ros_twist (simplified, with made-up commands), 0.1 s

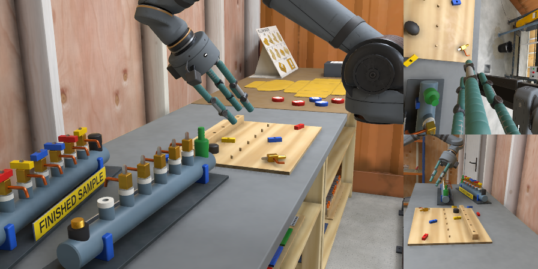R 530 -202 160, -46 -44 -77, -41 -67 62, 40. Base. Camera 179 806 397, 39 -88 -27, -92 -40 -2

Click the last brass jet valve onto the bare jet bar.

twist: {linear: {x: -0.038, y: -0.154, z: -0.054}, angular: {x: 0.32, y: 0.41, z: 0.42}}
gripper: {position: 0.040}
cmd_vel: {linear: {x: 0.000, y: 0.000}, angular: {z: 0.00}}
